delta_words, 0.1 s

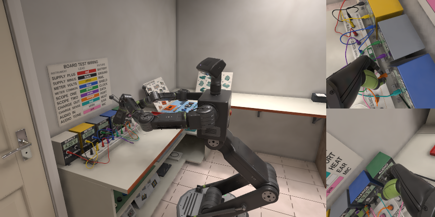R -272 499 1487, -84 39 -38, -28 29 91, 12, tips 15 28 125, 15 66 125, 6 43 74, -10 40 66, -21 40 59. L -342 566 1366, -18 74 65, 38 -56 74, 1, tips 16 -36 124, 16 -58 125, 7 -46 63, -10 -43 56, -22 -42 51. Base. Camera 665, -1 32 95, 100 2 0

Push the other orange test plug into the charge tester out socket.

R right 0 tipaway 0 open 1t500500500i499500500m500500500r500500500l500500500 L right 1 down 13 away 7 tipaway 1 cw 1 tipleft 1 close 1t501492498i501508498m500500500r500501501l500500500 B500500500
